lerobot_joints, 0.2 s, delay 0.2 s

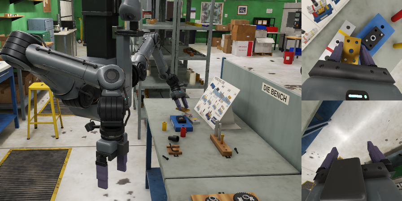R joints 2 127 -6 115 -70 32 118, 353 -498 262, 0 0 -100, 0 -100 0, 94. L joints 16 121 -97 92 29 42 -100, 177 704 92, 52 -24 -82, -42 -91 0, 52. Torso joints 410. Base. Camera 764 -1159 730, -39 87 -29, 91 42 3
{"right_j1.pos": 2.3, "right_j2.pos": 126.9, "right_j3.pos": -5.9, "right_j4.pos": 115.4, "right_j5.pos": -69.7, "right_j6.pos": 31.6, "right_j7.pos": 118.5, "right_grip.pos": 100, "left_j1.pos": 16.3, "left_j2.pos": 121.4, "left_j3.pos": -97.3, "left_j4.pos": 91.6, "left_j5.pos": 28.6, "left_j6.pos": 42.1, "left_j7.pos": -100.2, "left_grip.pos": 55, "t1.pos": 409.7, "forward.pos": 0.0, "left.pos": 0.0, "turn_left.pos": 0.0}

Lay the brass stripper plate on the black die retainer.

{"right_j1.pos": 2.3, "right_j2.pos": 126.9, "right_j3.pos": -5.8, "right_j4.pos": 115.4, "right_j5.pos": -69.7, "right_j6.pos": 31.6, "right_j7.pos": 118.5, "right_grip.pos": 100, "left_j1.pos": 6.6, "left_j2.pos": 124.0, "left_j3.pos": -88.7, "left_j4.pos": 97.1, "left_j5.pos": 27.6, "left_j6.pos": 46.7, "left_j7.pos": -112.3, "left_grip.pos": 44, "t1.pos": 409.3, "forward.pos": 0.1, "left.pos": 0.1, "turn_left.pos": 0.0}
